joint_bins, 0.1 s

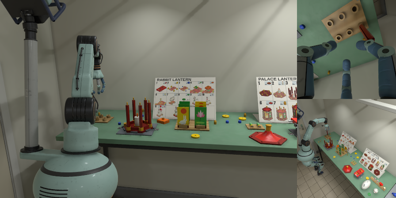R joints -21 26 68 -4 76 -12, 522 196 1001, -1 0 -100, 83 56 -1, 45, tips 0 -30 146, 26 15 146, -26 15 147. Torso joints 178. Base. Camera -892 -522 1274, 95 24 -21, 24 -97 -4

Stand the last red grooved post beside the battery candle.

123 137 115 126 134 126 81 128 128 128 128 128 128 128 128 128 128 128 128 128
